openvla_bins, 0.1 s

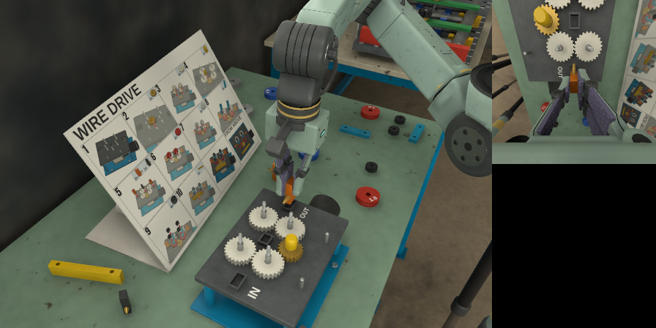R 78 33 738, 0 76 65, -87 -32 37, 11. Base. Camera 1467, 0 -76 -65

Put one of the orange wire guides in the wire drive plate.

128 130 129 128 128 128 0 128 128 128
